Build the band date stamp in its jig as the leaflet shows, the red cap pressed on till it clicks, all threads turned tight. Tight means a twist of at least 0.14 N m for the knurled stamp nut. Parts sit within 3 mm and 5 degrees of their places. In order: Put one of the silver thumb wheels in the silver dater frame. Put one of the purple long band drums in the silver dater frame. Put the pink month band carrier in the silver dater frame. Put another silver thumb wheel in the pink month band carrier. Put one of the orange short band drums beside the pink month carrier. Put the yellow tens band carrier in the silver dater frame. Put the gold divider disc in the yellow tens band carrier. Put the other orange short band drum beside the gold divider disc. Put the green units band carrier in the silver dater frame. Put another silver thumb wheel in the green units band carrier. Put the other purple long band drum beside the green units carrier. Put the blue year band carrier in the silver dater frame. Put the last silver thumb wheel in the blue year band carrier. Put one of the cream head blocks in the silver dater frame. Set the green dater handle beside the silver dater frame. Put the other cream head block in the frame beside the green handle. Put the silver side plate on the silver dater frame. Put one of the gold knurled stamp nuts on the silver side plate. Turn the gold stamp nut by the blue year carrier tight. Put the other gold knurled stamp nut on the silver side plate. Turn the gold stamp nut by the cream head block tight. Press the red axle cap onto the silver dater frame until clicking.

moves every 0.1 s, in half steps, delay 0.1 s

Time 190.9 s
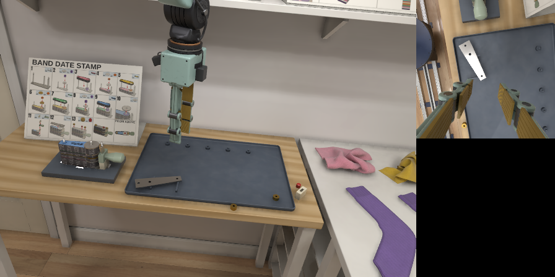C531 R494610450498600500537501593056e449457368

R609510487499514496500
R607510485499514496500
R607512487501516494500
R609510487501516494500
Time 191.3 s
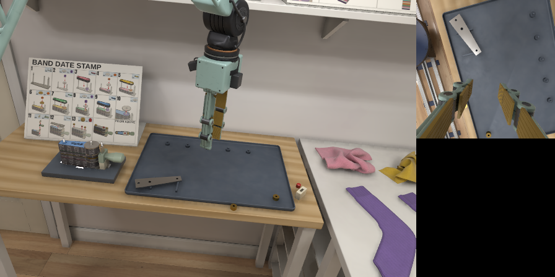C531 R518612448498600500547501588056e462463369

R609510485499514496500
R607510487499514496500
R607512487499514496500
R607510487499514496500
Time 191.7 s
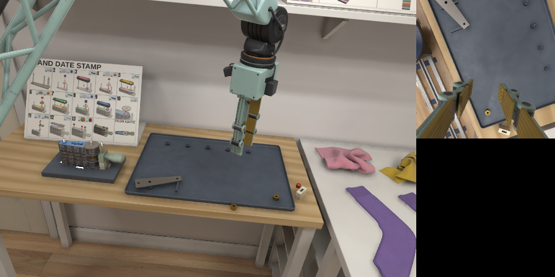C531 R541614445498600500557501582056e475470370

R609512487501512496500
R607514487501512496500
R605520486501512496500
R602528488501510496500
